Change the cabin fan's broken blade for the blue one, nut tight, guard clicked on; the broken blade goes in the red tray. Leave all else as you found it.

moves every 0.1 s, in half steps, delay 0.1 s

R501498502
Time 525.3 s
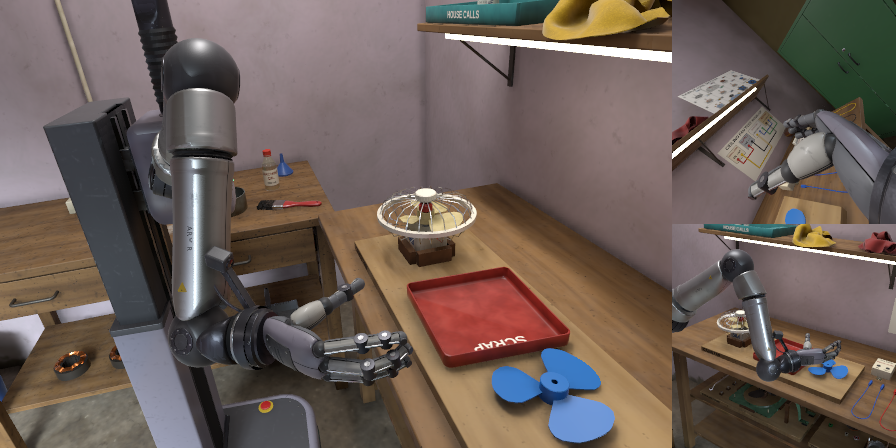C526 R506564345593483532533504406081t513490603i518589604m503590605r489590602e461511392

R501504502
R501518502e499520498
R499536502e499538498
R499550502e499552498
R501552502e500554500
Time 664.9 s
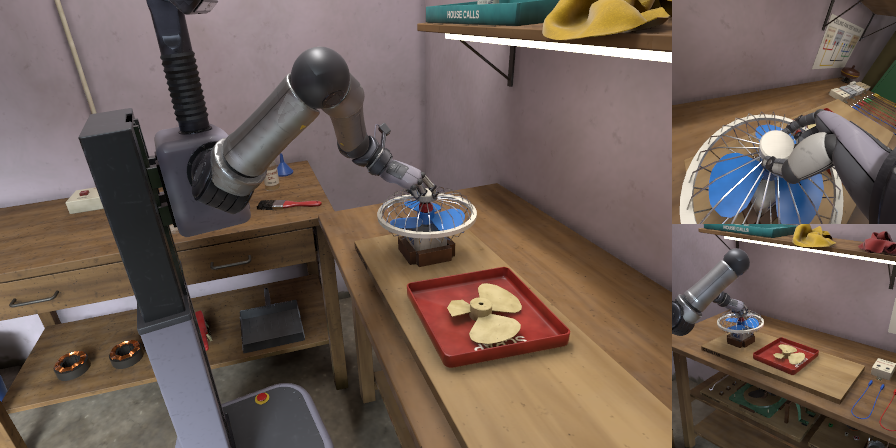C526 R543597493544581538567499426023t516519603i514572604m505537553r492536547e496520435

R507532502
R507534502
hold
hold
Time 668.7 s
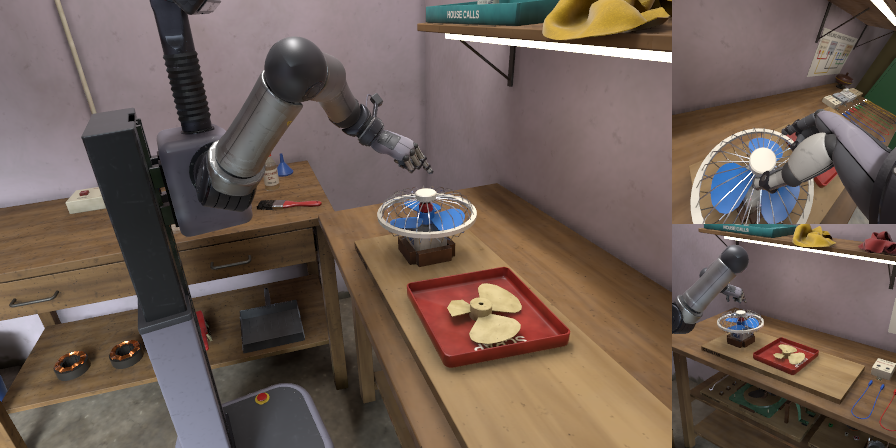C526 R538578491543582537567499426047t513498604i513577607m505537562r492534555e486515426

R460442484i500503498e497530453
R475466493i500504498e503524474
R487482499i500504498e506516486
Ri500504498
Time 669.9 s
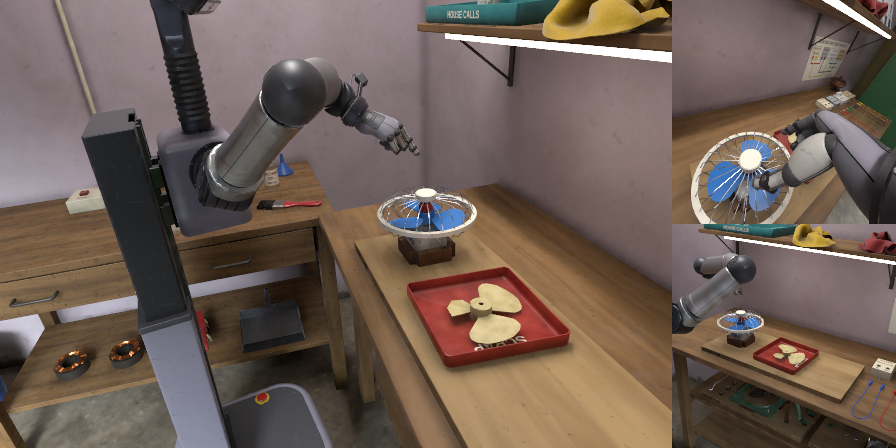C526 R531568488542582537567499426046t513498604i513577607m505537562r492534555e485521417

Ri500503498
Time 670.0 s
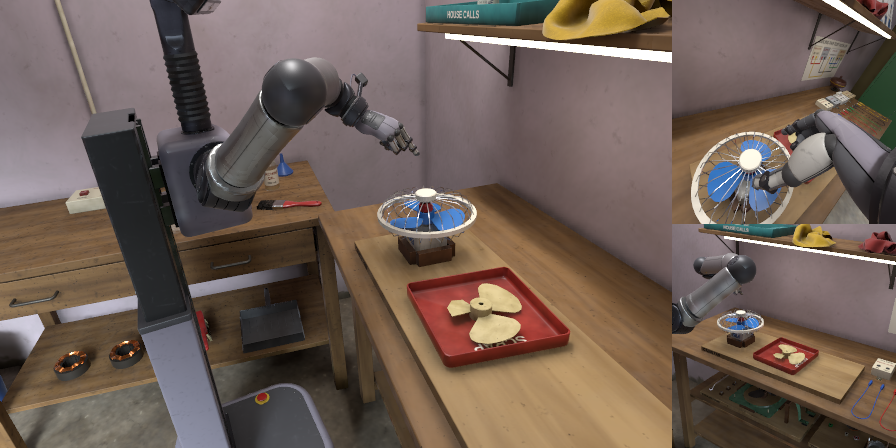C526 R531568488542582537567499426046t513498604i513577607m505537562r492534555e485521417

Ri500504498
Ri500504498
Ri500504498
Ri500504498
Ri500503498
Ri500503498
Ri500503498
Ri500504498
Ri500504498
Ri500504498
Ri500504498
Ri500503498
Ri500503498
Ri500503498
Ri500504498
Ri500504498
Ri500504498
Ri500503498
Ri500503498
Ri500503498
Ri500504498
Ri500504498
Ri500504498
Ri500504498
Ri500503498
Ri500503498
Ri500503498
Ri500504498
Ri500504498
Ri500504498
Ri500504498
Ri500503498
Ri500503498
Ri500503498
Ri500504498
Ri500504498
Ri500504498
Ri500504498
Ri500503498
Ri500503498
Ri500503498
Ri500504498
Ri500504498
Ri500504498
Ri500504498
Ri500503498
Ri500503498
Ri500503498
Ri500504498
Ri500504498
Ri500504498
Ri500504498
Ri500503498
Ri500503498
Ri500503498
Ri500504498
Ri500504498
Ri500504498
Ri500503498
Ri500503498
Ri500503498
Ri500504498
Ri500504498
Ri500504498
Ri500504498
Ri500503498
Ri500503498
Ri500503498
Ri500504498
Ri500504498
Ri500504498
Ri500504498
Ri500503498
Ri500503498
Ri500503498
Ri500504498
Ri500504498
Ri500504498
Ri500504498
Ri500503498
Ri500503498
Ri500503498
Ri500504498
Ri500504498
Ri500504498
Ri500504498
Ri500503498
Ri500503498
Ri500503498
Ri500504498
Ri500504498
Ri500504498
Ri500504498
Ri500503498
Ri500503498
Ri500503498
Ri500504498
Ri500504498
Ri500504498
Ri500504498
Ri500503498
Ri500503498
Ri500503498
Ri500504498
Ri500504498
Ri500504498
Ri500504498
Ri500503498
Ri500503498
Ri500503498
Ri500504498
Ri500504498
Ri500504498
Ri500504498
Ri500503498
Ri500503498
Ri500503498
Ri500504498
Ri500504498
Ri500504498
Ri500504498
Ri500503498
Ri500503498
Ri500503498
Ri500504498
Ri500504498
Ri500504498
Ri500504498
Ri500503498
Ri500503498
Ri500503498
Ri500504498
Ri500504498
Ri500504498
Ri500504498
Ri500503498
Ri500503498
Ri500503498
Ri500504498
Ri500504498
Ri500504498
Ri500504498
Ri500503498
Ri500503498
Ri500503498
Ri500504498
done
